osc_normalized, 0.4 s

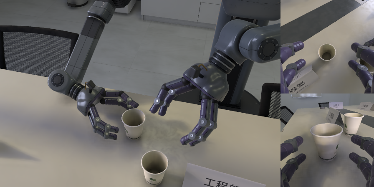R 636 -390 55, 26 94 -21, 96 -26 0, 103, tips 22 -61 176, 22 61 176, -22 61 176, -22 -61 176. L 745 -212 218, 54 -45 -71, -65 -76 0, 102, tips 22 61 176, 22 -60 176, -22 -61 176, -22 61 176. Camera 1202 -185 773, -69 -18 -70, -25 97 0

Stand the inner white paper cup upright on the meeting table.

[-0.086, -0.324, 0.289, 0.000, 0.000, 0.000, -0.38, 0.000, 0.000, 0.000, 0.000, 0.000, 0.000, 0.000, 0.000, 0.000, 0.000, 0.000, 0.000, 0.000, 0.000, 0.000, 0.000, 0.000, 0.000, -0.35, 0.000, 0.000, 0.000, 0.000, 0.000, 0.000, 0.000, 0.000, 0.000, 0.000, 0.000, 0.000]
